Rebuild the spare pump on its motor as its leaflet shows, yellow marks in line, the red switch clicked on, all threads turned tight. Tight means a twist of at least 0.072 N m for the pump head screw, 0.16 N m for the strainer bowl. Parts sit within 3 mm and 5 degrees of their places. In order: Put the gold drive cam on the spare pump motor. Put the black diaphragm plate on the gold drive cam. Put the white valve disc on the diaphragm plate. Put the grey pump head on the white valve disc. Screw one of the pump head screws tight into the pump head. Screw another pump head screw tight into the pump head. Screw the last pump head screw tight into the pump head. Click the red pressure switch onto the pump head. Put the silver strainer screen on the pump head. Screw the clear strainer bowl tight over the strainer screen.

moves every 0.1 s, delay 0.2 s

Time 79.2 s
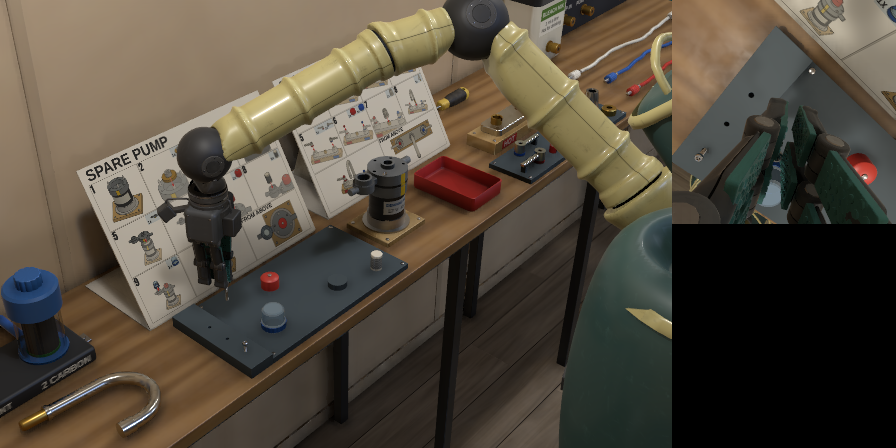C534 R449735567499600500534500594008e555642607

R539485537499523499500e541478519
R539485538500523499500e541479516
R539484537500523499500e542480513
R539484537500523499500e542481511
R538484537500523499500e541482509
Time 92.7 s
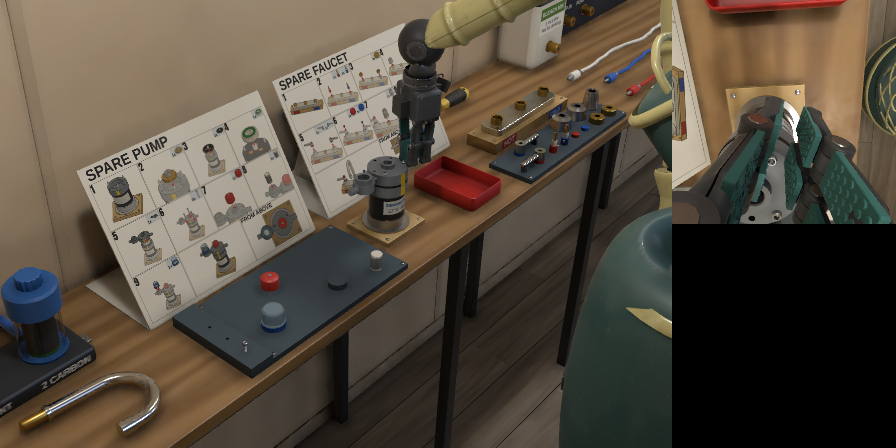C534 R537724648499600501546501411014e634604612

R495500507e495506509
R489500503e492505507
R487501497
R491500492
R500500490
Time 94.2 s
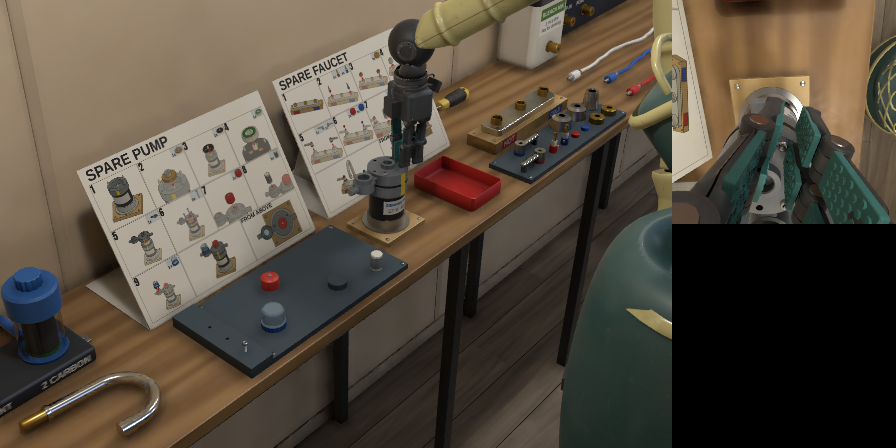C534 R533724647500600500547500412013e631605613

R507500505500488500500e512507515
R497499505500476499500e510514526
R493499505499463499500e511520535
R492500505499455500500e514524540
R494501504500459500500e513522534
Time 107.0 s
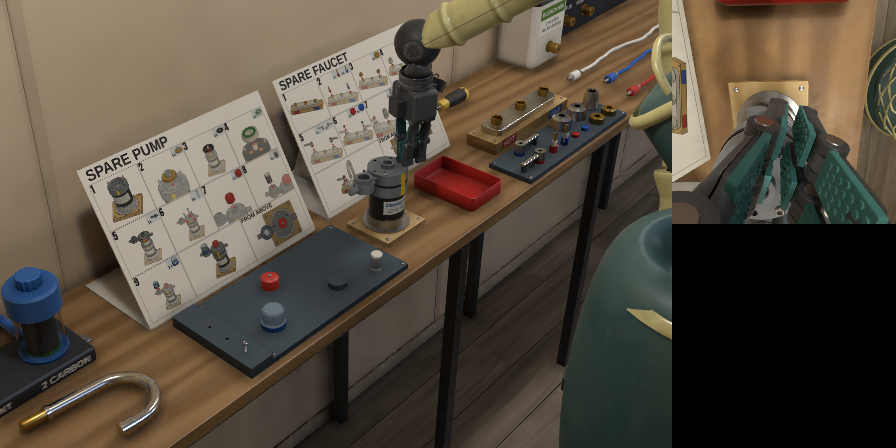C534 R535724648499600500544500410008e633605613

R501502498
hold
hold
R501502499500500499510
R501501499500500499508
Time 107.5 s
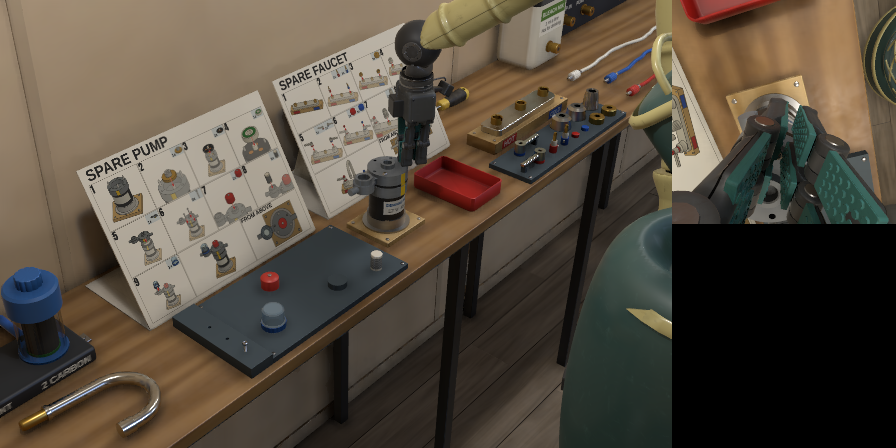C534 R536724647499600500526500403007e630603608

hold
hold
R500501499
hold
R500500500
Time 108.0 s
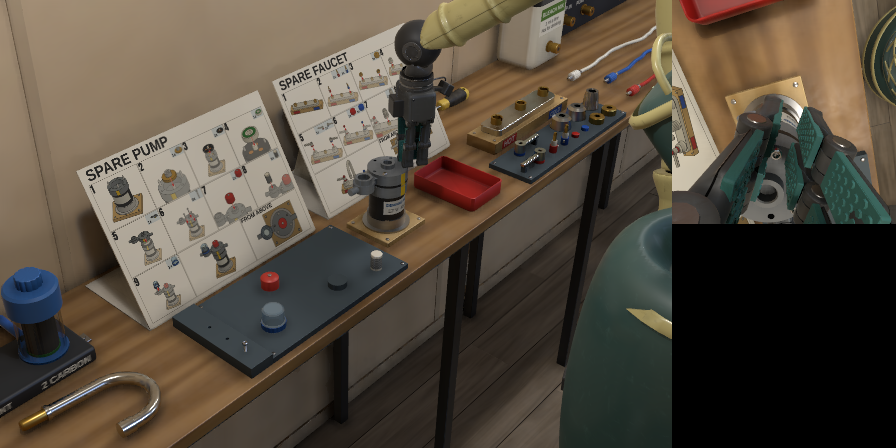C534 R536724647500600500526500403016e630603608

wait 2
R497488495500498500510
R492478489500495500500
R483483476500490500500e499498496
R473495464500484500500e489501500
R468502460500481500500e482502500
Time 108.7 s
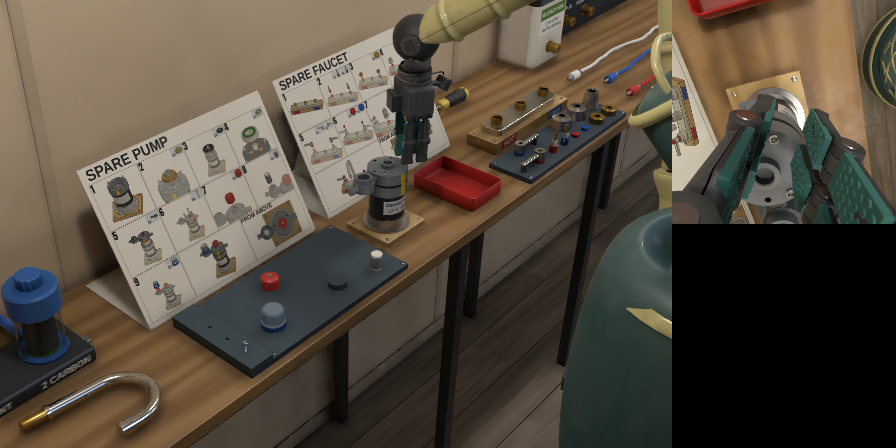C534 R534719645500600500529500404026e631602606

R468502459500481500500e480503499
R469501458500481500500e479504500
R469502458499481500500e477504500
R468505459499481501500e475505500
R469507459499481501500e474506500
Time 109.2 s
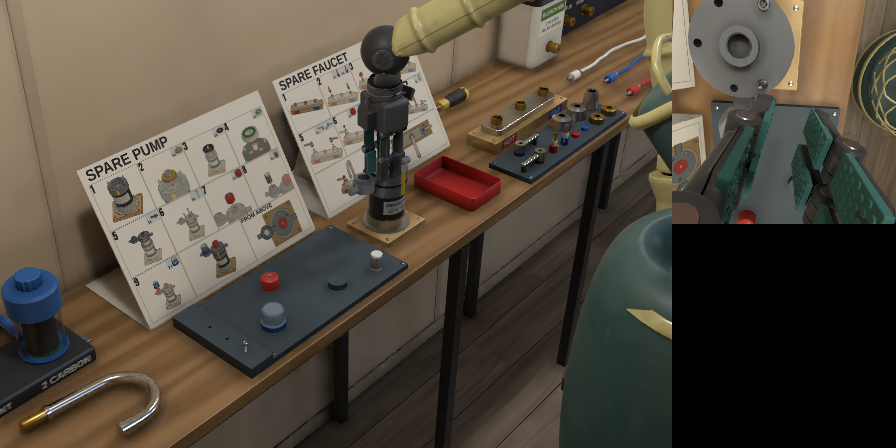C534 R520718626500600501556500417026e622603605

R469509459500481500500e471508500
R469511460500481500500
R469514461499481501500
R470514461499482501500e468510498
R470514460499482501500e466512498
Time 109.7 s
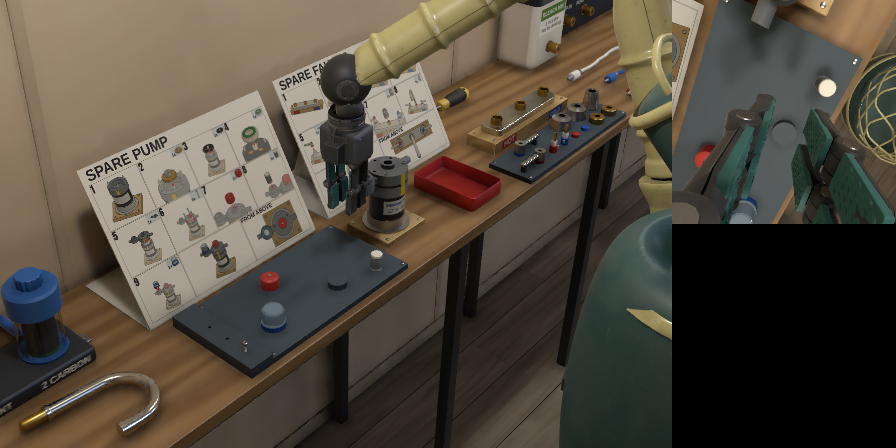C534 R503722604501600501582500442026e606606603

R470515460499481501500e465513496
R470515461500481501500e466514494
R470514461500482500500e465515492
R469514460499482500500e465517492
R469515460499482501500e465517491
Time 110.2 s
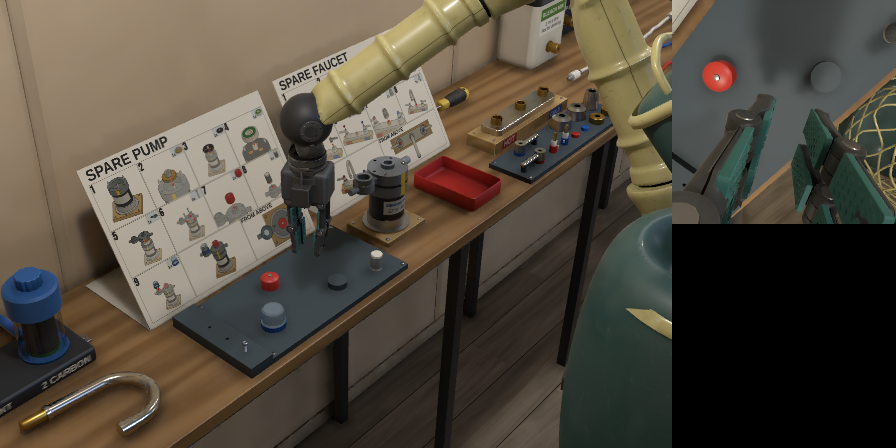C534 R487730582500600500597500474026e587613600

R470515461500482501500e466518489
R471514461500481501500e466520488
R470515461500481501500e466521487
R472515463500483501500e468521487
R479517472499487500500e474519490
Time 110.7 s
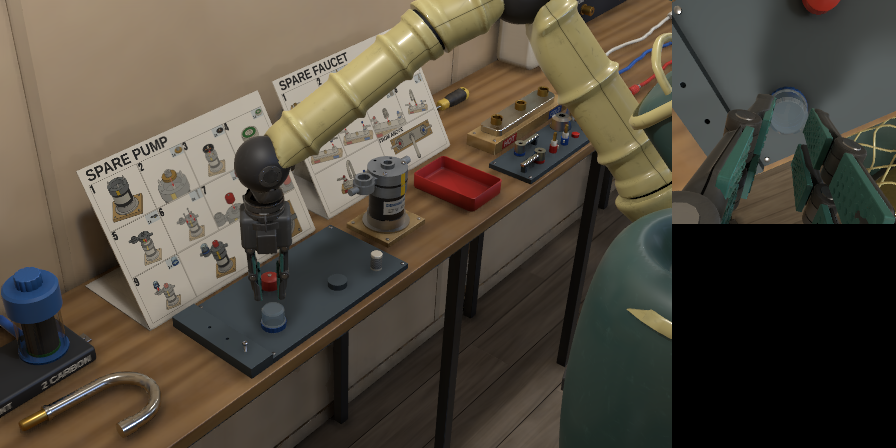C534 R469739558501600500599499512026e568623594

R487518483499492500500e482514494
R494511494e491507498
hold
R501499500500500501500
hold
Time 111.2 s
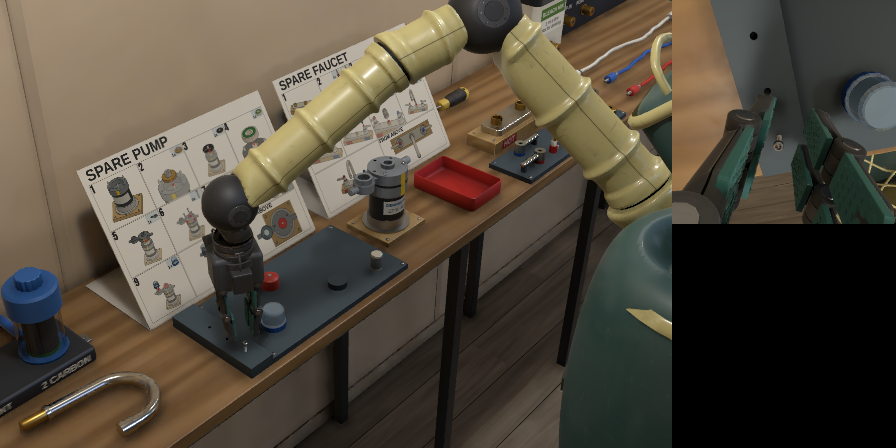C534 R459747546501600500595499532026e555631589

R500502500
R500508500
R501514500
R501511500
hold
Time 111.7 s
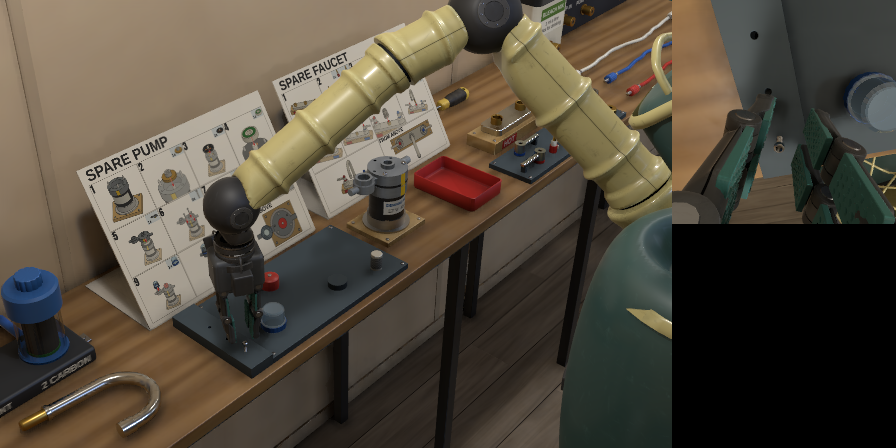C534 R459748546500600500595500532026e555631589

hold
hold
hold
R500500500500500500481
hold
hold
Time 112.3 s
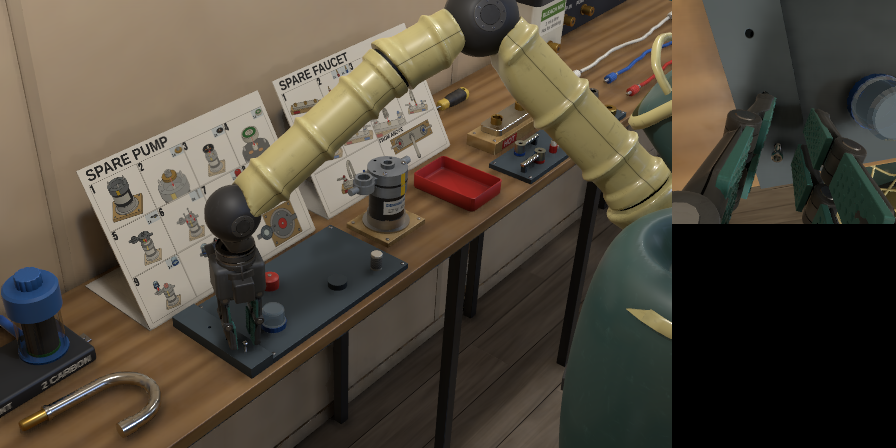C534 R459751546500600500595500532026e554632589

hold
hold
hold
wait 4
R500486500
R501473501e511491504
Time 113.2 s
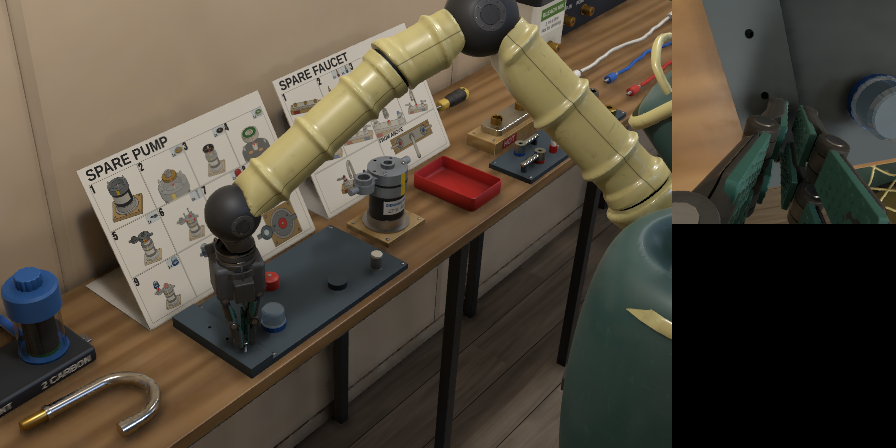C534 R459751546500600500595500532008e554632589

R506467510500496500500e517489513
R512471523500492500500e522490523
R518476535500488500500e527492532
R522481542500486500500e529495539
R524484545500485499500e530497541
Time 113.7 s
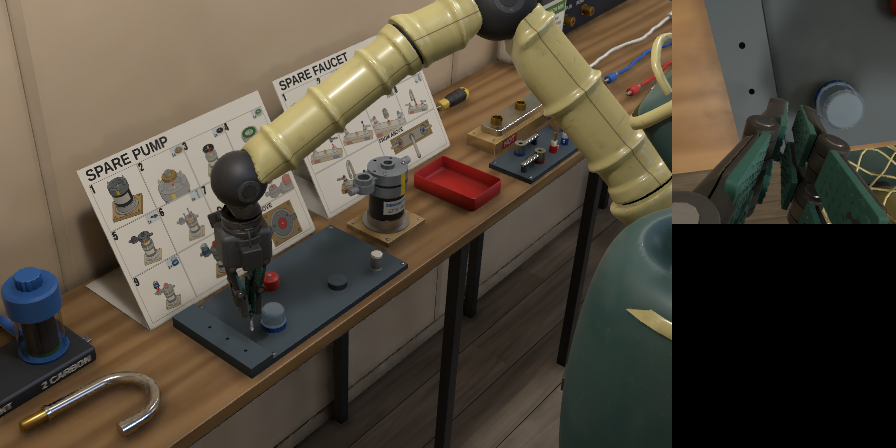C534 R463737553499600500592500540008e561628594

R524485546500484499500e532499540
R524485546500484499500e533501539
R525485546501484499500e533503538
R524485547501484500500e534504537
R524486546500484500500e535506535
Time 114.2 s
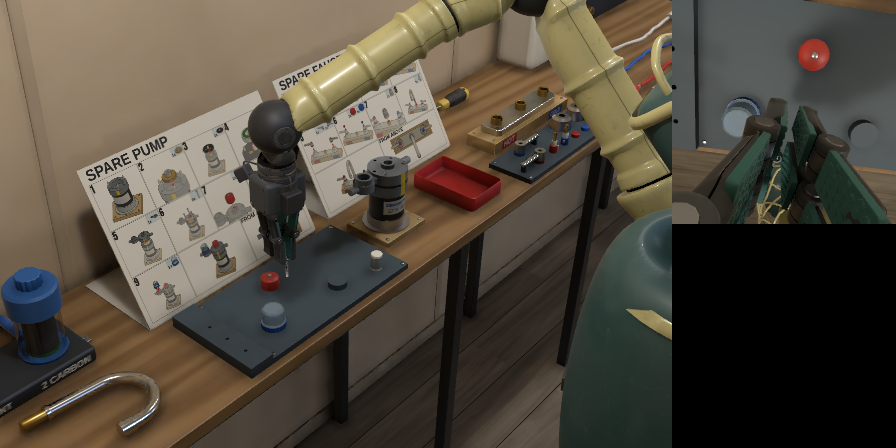C534 R476728577500600499576501565008e579626616

R524484547500484499500e535508534
R524485546501484499500e534510532
R524485546501484499500e534510530
R524485545501484499500e534511528
R524484546500484500500e535512527
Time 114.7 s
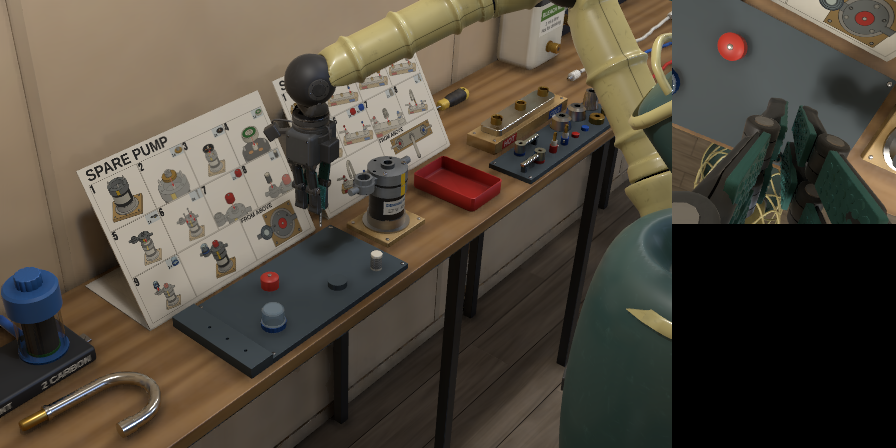C534 R489720603500600500553500585008e599630635

R524486546500484500500e534514525
R524488547501484499500e533516524
R524491548501484499500e531518523
R524495548501484499500e530519522
R524498546501484499500e529519520
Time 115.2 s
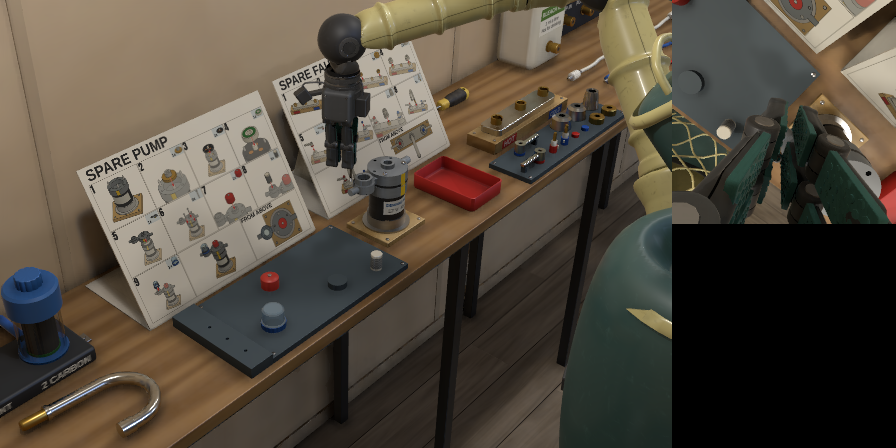C534 R502713628499600499525501597008e618638650

R520500539501486499500
R515501528501490500500
R507501515501494500500
R502500504
hold
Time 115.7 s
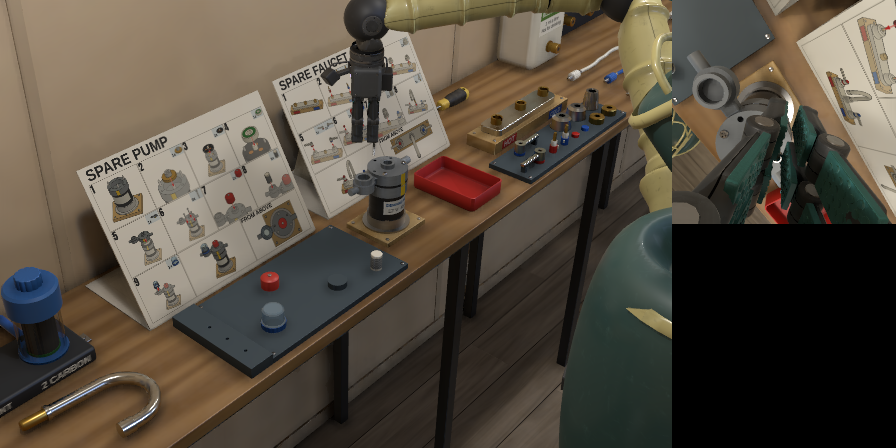C534 R512712648499600500502500600008e632647660

hold
R500504498
R500509497
R499510498
R499509499
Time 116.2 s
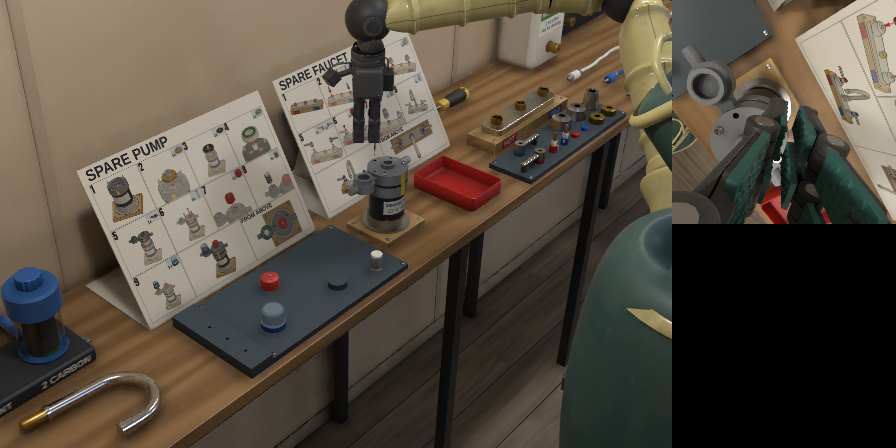C534 R513713649500600500500500600008e633647660

R500511499
R500514499e499507504
R500513499e499507504
R500510500e499504503
hold
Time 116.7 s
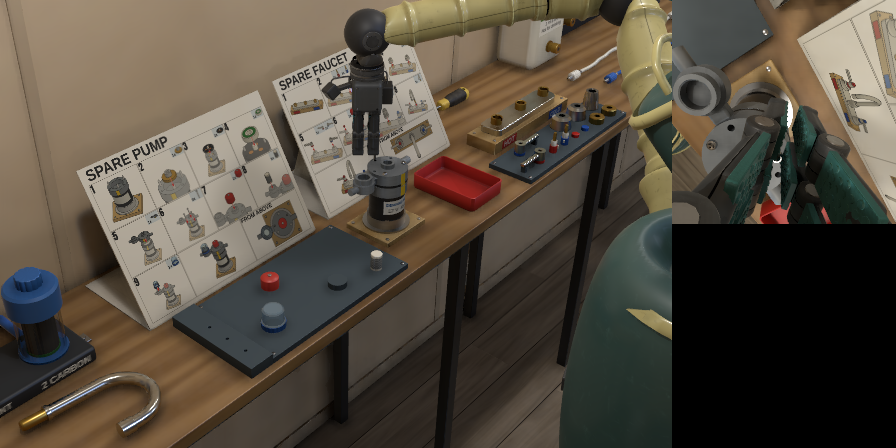C534 R513720648500600500500500600008e632649662

R500501499
hold
hold
R500502499
R500503499
R500504500
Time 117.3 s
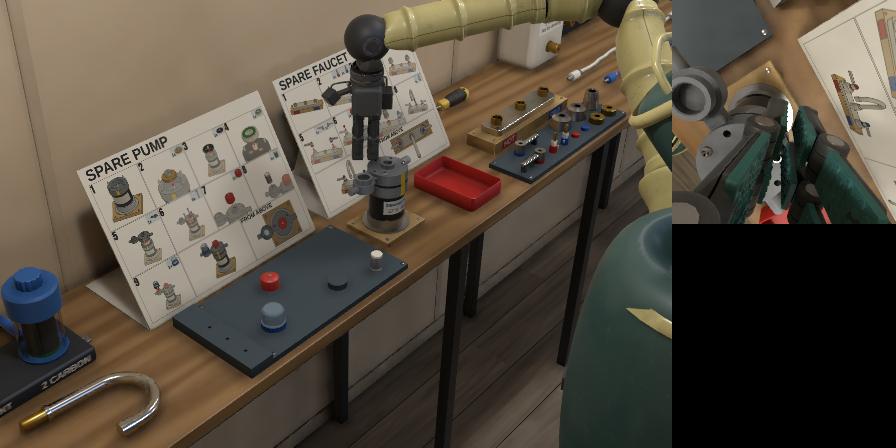C534 R513722648500600500500500600008e632650662

R501504500
hold
R500501500500502500500
R500501501500510500500
R500501502500518500500
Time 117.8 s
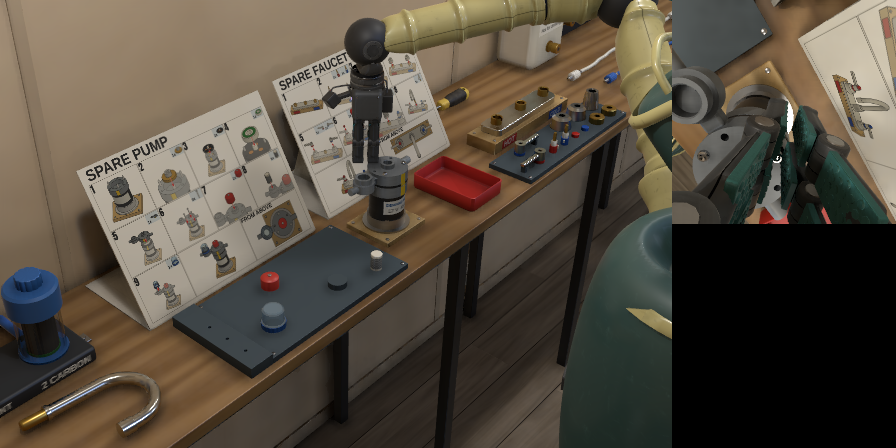C534 R513724648500600500501500600008e632651663

R501501503500526500500e500494496
R501501504500531500500
R502501503500527500500
R502501502500520500500
R501501501500511500500
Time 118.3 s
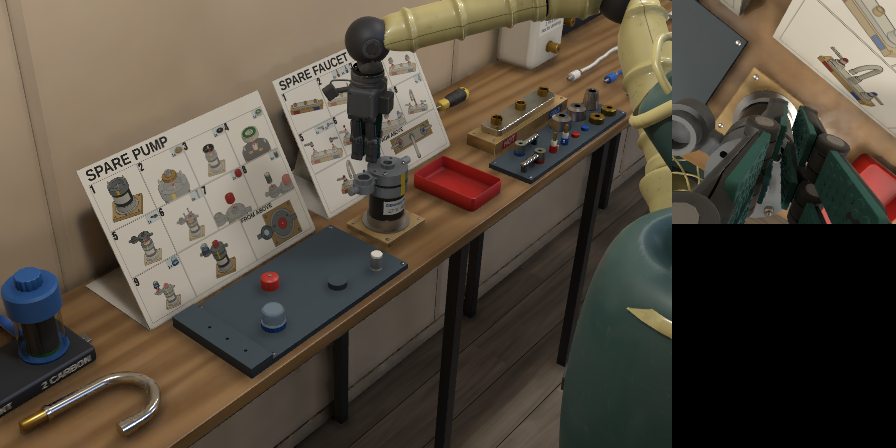C534 R513724650500600500541500591008e632647660

hold
hold
R496500498500500500504
R494500496e494501499
R500499493e500501500
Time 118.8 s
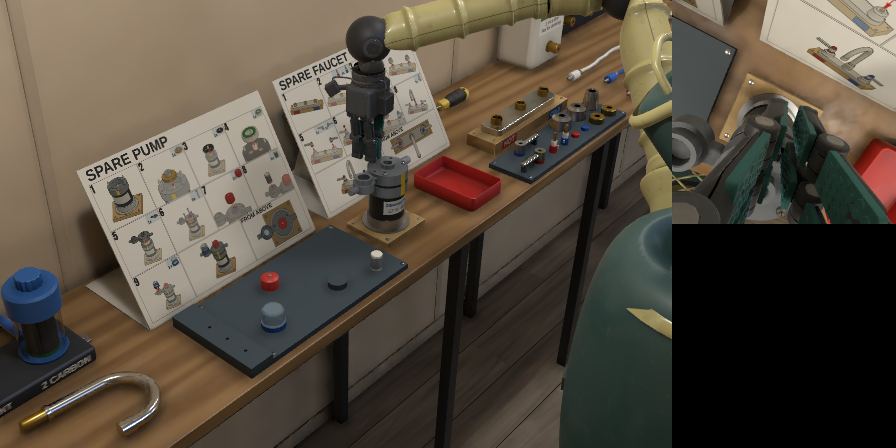C534 R513724651500600500553500585008e632645659

R508499491e508500501
R511499496e511502503
R508499504
R499500510
R490500510
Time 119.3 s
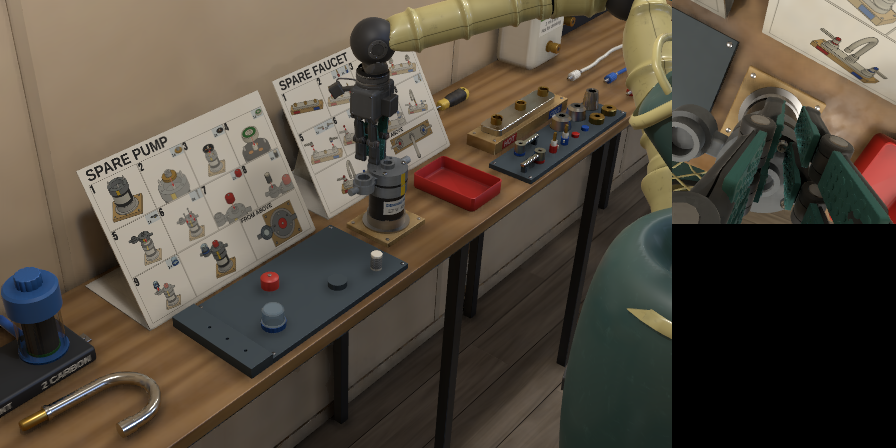C534 R516724650500600500553500585012e634646659

R488500503
R493500495
R502499490
R509499489e508500501
R511499496e511503503
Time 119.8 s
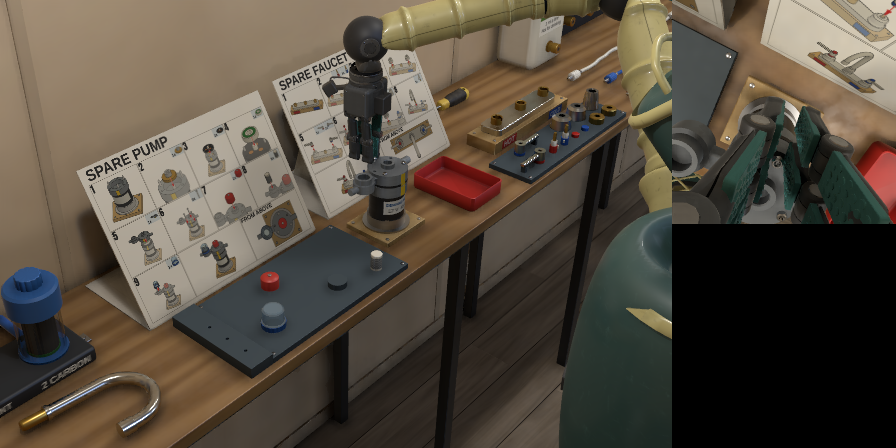C534 R512724651500600500553500585013e631645659

R508499504e509504503
R499500509e499503502
R490500510e490501500
R488500504e487498498
R492501495e490497497
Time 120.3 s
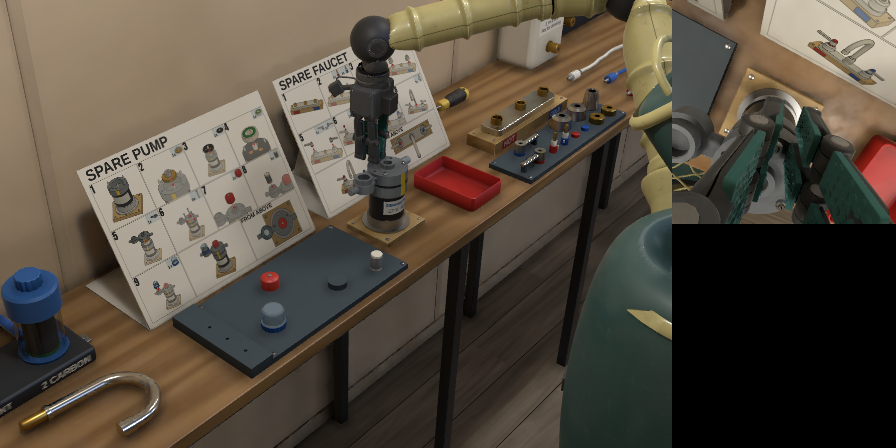C534 R515724651499600500553501585013e634646660

R502501490e500498498
R510500489e509499500
R512499495e511502502
R509499503e509504503
R499500510e499503502
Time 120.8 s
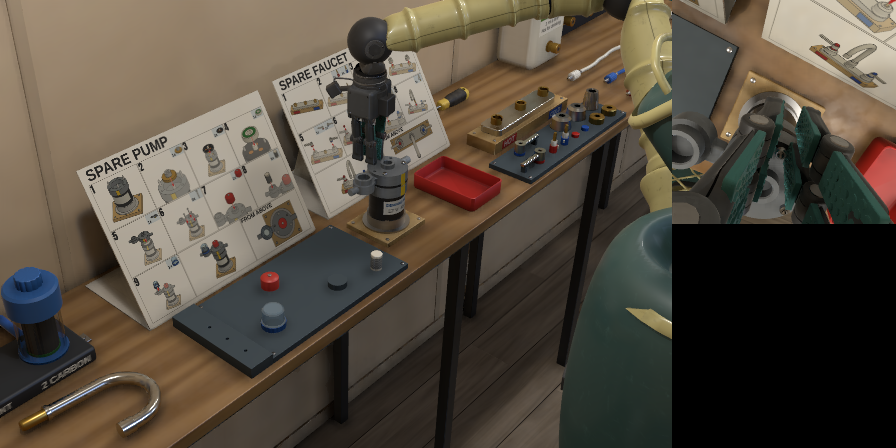C534 R515724650500600500553500585013e633645659

R490501510e490501500
R488501504e487498498
R492501495e490497497
R501499489e500497498
R510499489e509499500
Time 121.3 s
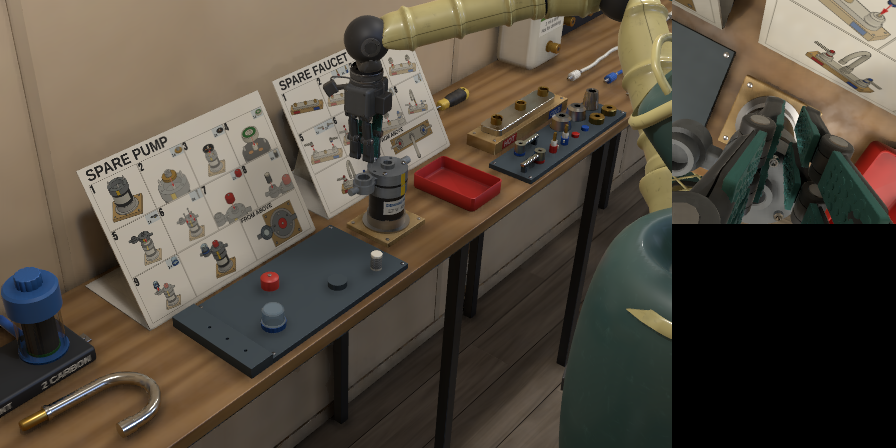C534 R512724652500600500553500585012e631646659

R512499496e511502502
R508500504e509504503
R498500509e498503502
R490501510e490501500
R488501504e488498498
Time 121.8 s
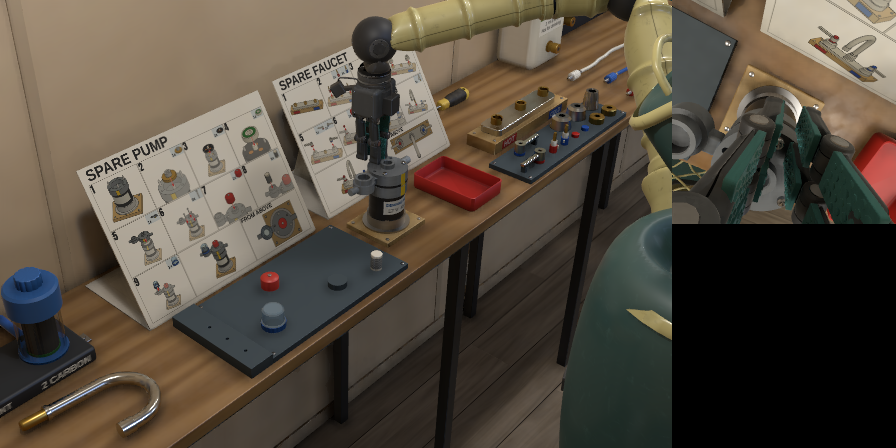C534 R516724650499600500553500585013e635646660

R492501495e490497497
R502500489e500497498
R510500489e509499500
R512500496e511502502
R508500504e509504503
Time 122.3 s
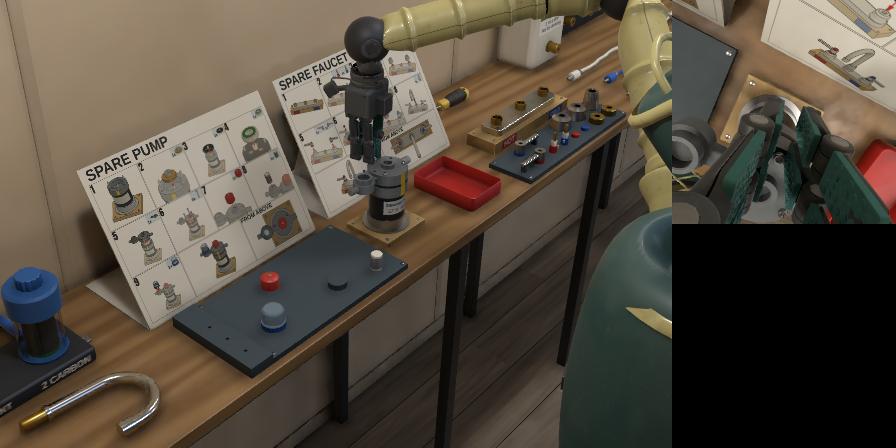C534 R514724650500600500553500585013e632645659

R498500510e499503502
R490500510e490501500
R488500503e487498498
R492501495e490497497
R502500490501500500500e500497498
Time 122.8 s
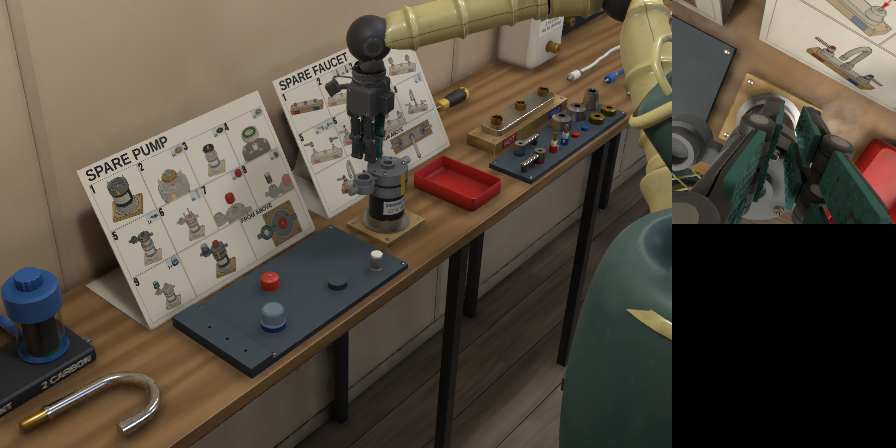C534 R513724652500600499553501585012e633646660

R510500489e509499500
R512500496
R508500504
R498500510
R490500510
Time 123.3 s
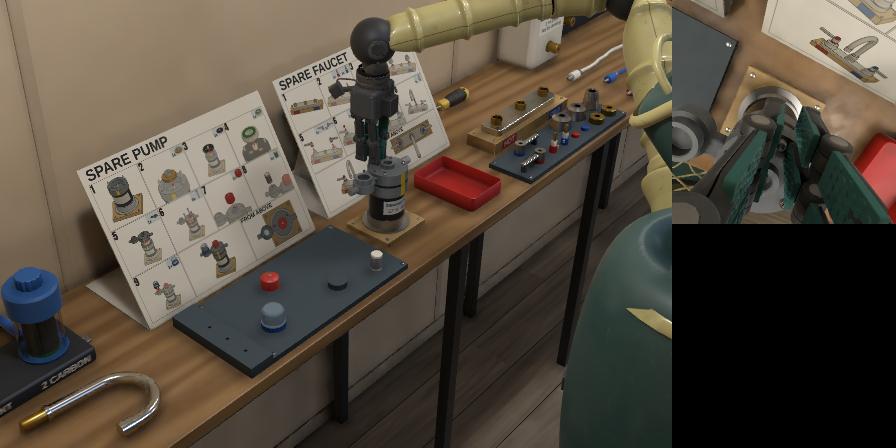C534 R516724650500600500553500585012e634646659

R488500504
R492501495
R501500489
R509500489e509501502
R512500496e513505504
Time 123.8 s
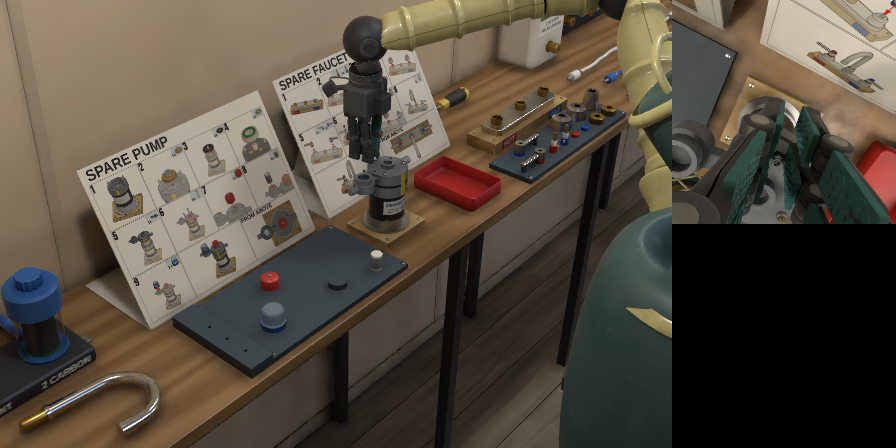C534 R512724651500600500553500585013e631645659

R509500504
R498500509
R490500510
R489501504
R493501494
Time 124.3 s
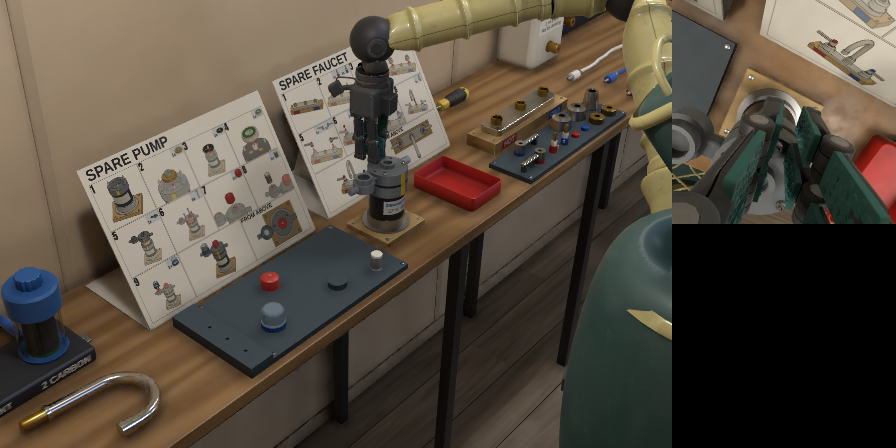C534 R514724651500600500553500585013e634646660

R502500490
R509500489e508500502
R511500496e511504504
R508501505e509505504
R498500510e500504502
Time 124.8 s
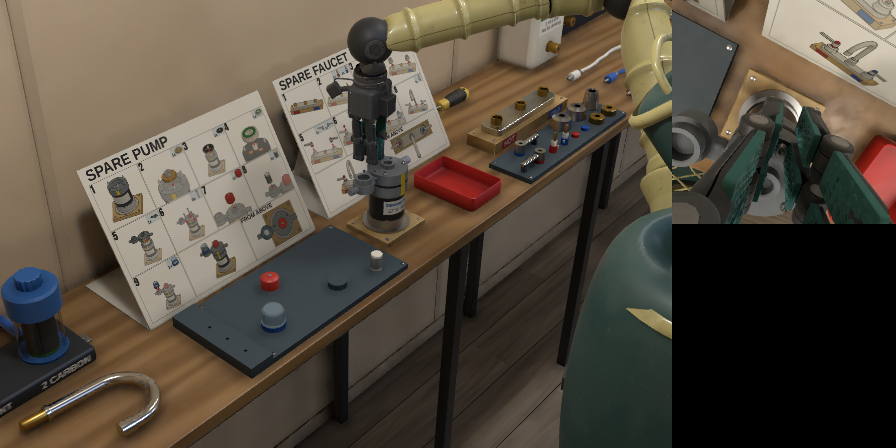C534 R515724649500600501553499585013e633645659

R490500510e490501500
R489501503e488498498
R492501495e491497497
R502500490
R509500489
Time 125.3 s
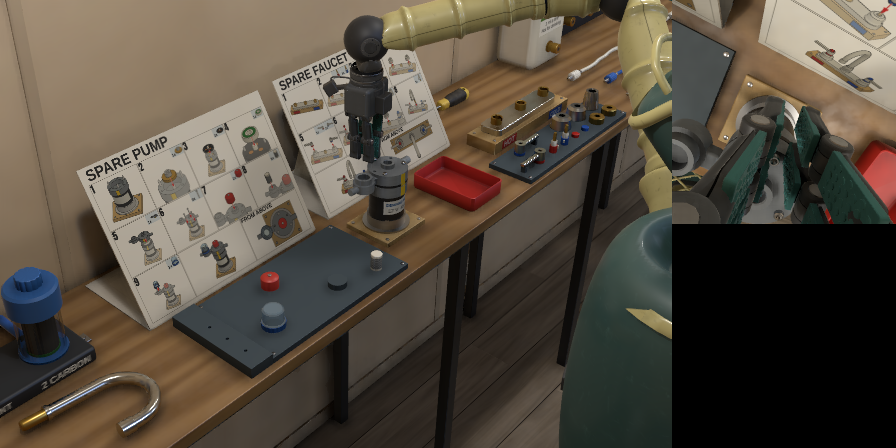C534 R512724652500600499553500585012e631646659

R511500496
R508501504
R499500510
R490501510
R488501504
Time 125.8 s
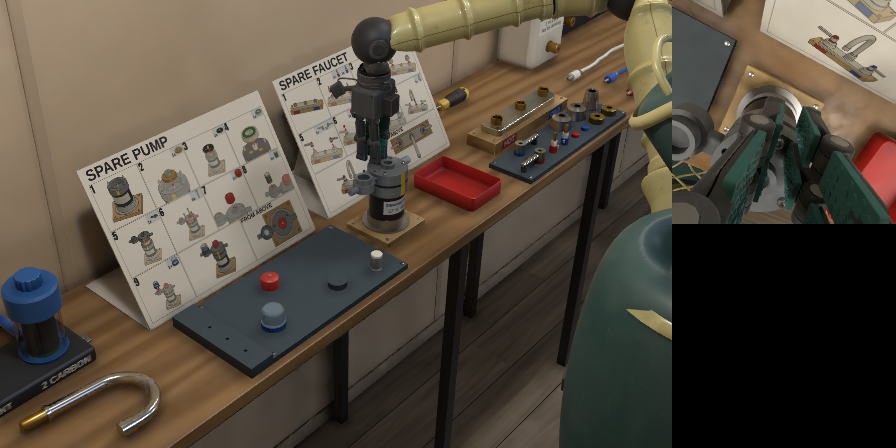C534 R516724650500600500553500585014e635646659

R492501495e491499499
R501500489
R509500489
R512501496
R509501504
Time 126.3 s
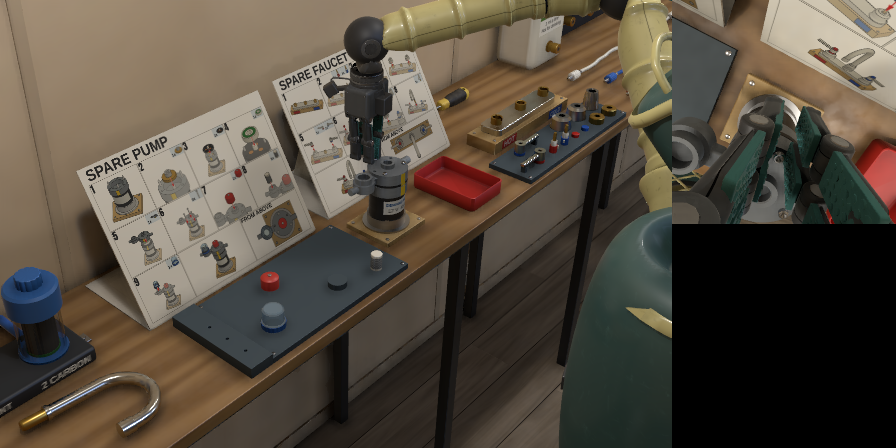C534 R513724650500600500553500585013e631645659

R499501510
R491501511
R491501509
R498501506e498503502
hold
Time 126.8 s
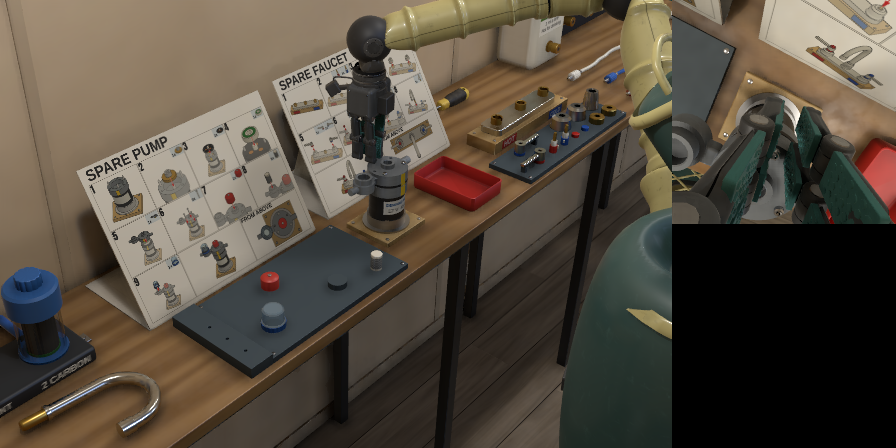C534 R513724652500600499553501585013e633646659

R501501504
R500501503
R497501498
R496501493
R502501489
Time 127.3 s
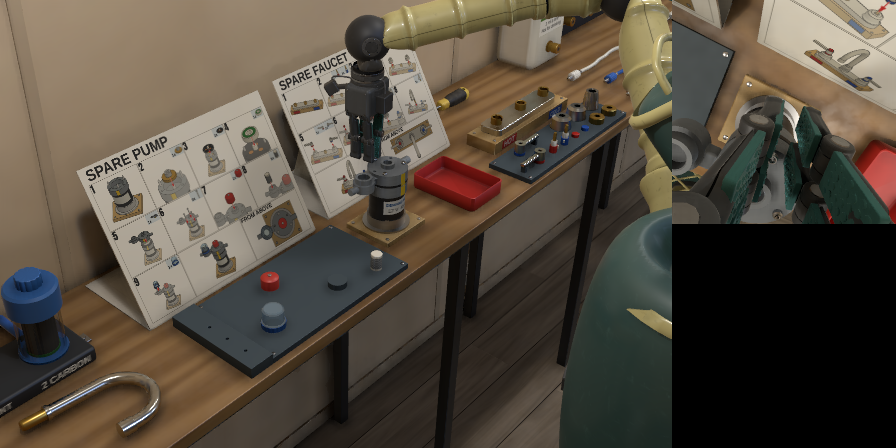C534 R513724652500600499554501584013e632646660

R509501489
R512501496
R508501504
R498501509e499506503
R490501510e491504502
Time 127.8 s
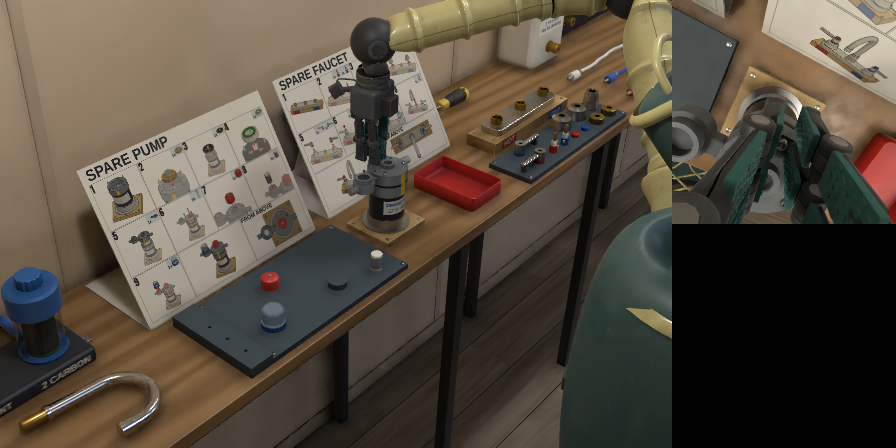C534 R516724650500600500553500585012e634645659

R489501504e488500499
R492501495e491497497
R500501490
R509501490
R512501496
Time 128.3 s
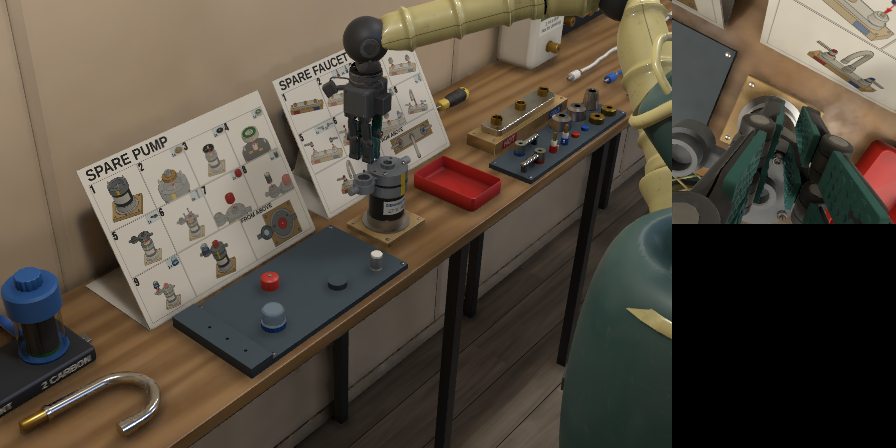C534 R512724651500600500553500585013e631646659

R509501504
R499501510
R490501510500498500500
R491501504501489500500e491505503
R496500495501476500500e496508505
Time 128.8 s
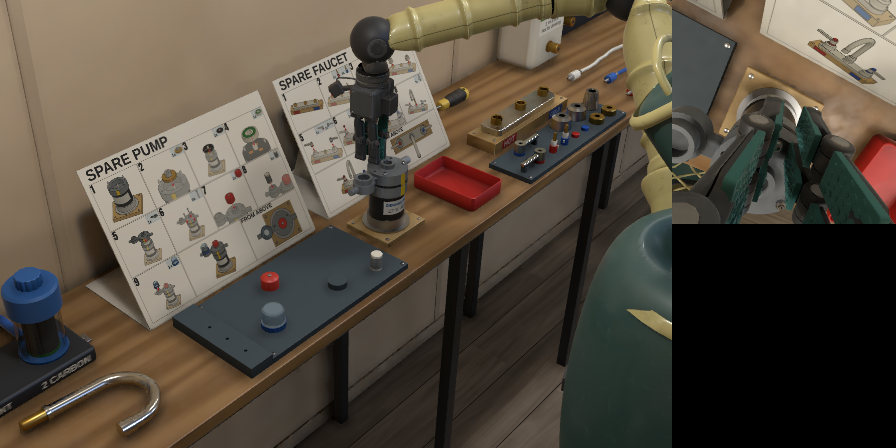C534 R515724651500600500553501585013e634646659

R499500492500463500500e499512508
R499500491500455500500e499514509
R499500492500458500500e500513508
R500501494500468500500e500511507
R500501497500483500500
